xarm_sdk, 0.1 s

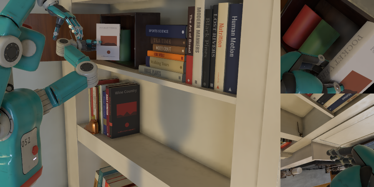R 210 13 1872, 0 0 -100, 100 0 0, 63, tips 10 -8 81, 14 69 82, 3 70 83, -8 70 80, -19 69 68. L 138 518 1829, 99 8 9, 8 -100 4, 13, tips 10 -19 84, 19 -41 83, 2 -43 83, -10 -42 79, -19 -59 72. Camera 586 -829 1916, -19 96 -22, 98 20 0
right.set_servo_cartesian([209.7, 13.1, 1872.5, -179.9, 0.0, 90.0])
right.set_gripper_position(850)
right.move_thumb(9.8, -7.6, 81.3)
right.move_index(13.9, 69.4, 82.1)
right.move_middle(2.6, 69.8, 82.7)
right.move_ring(-8.3, 70.1, 80.3)
right.move_little(-18.6, 68.6, 67.6)
left.set_servo_cartesian([138.0, 518.2, 1829.0, 26.9, -84.5, 157.6])
left.set_gripper_position(173)
left.move_thumb(10.4, -19.4, 83.7)
left.move_index(19.2, -41.0, 83.4)
left.move_middle(2.4, -43.3, 83.1)
left.move_ring(-9.7, -41.9, 79.4)
left.move_little(-19.2, -59.3, 72.0)

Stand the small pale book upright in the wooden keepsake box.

right.set_servo_cartesian([208.6, 13.3, 1872.5, -179.9, 0.0, 90.0])
left.set_servo_cartesian([157.4, 532.6, 1826.3, 20.4, -84.3, 163.0])
left.set_gripper_position(4)
left.move_thumb(15.5, -50.4, 69.2)
left.move_index(13.1, -24.6, 76.2)
left.move_middle(2.5, -42.1, 83.1)
left.move_ring(-9.1, -36.0, 77.5)
left.move_little(-18.5, -59.5, 71.9)
